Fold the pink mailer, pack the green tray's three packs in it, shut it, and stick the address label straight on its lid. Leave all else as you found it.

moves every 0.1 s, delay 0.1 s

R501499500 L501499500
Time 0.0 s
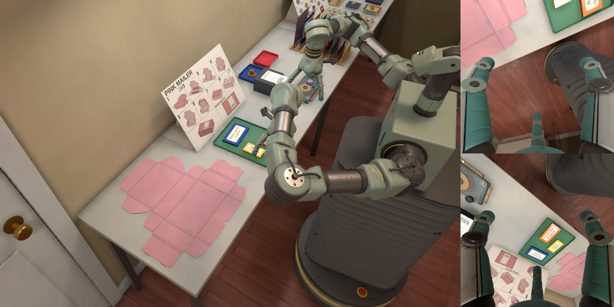C548 R579711527500600500459500409142t500418647i571541647m429541647e625672576 L543716446500600500542500591142t500582647i571459647m429459647e539671377

B500503500
B500510500
B499520501
B499531502
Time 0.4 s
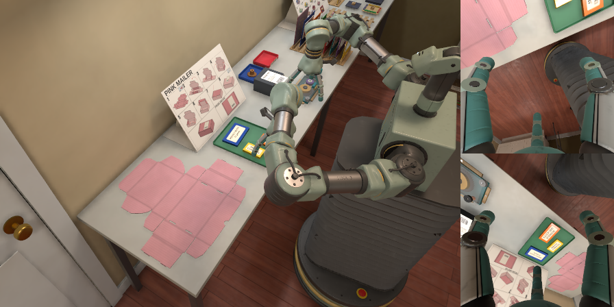C548 R578711526500600500459500409142t500418647i571541647m429541647e624672574 L543716445500600499542500591142t500582647i571459647m429459647e538671376

B499540502
B499548502
B499555502
B498561502
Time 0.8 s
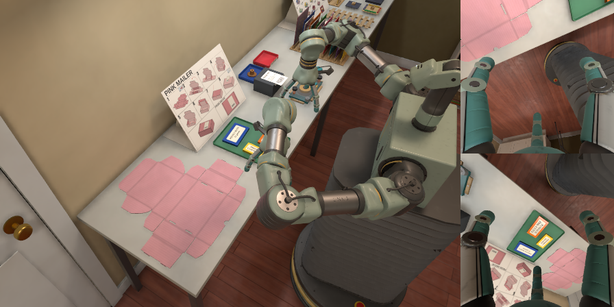C548 R571711510500600500459500409142t500418647i571541647m429541647e617672559 L537716429500600500541500591142t500582647i571459647m429459647e532671360

B498566503
B498568503
R501498497 B498569503
B498569503
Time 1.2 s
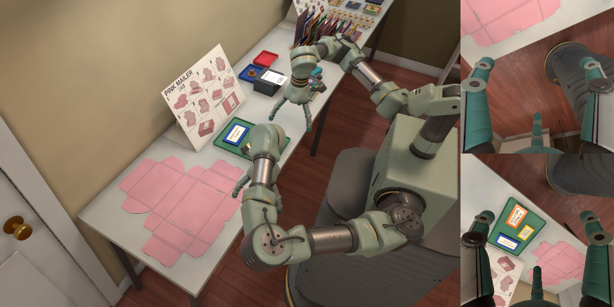C548 R560711485500600500460500408142t500418647i571541647m429541647e606672534 L526716403500600500540500591142t500582647i571459647m429459647e522671334

B498567503
B499564503
B499559503
B499552502
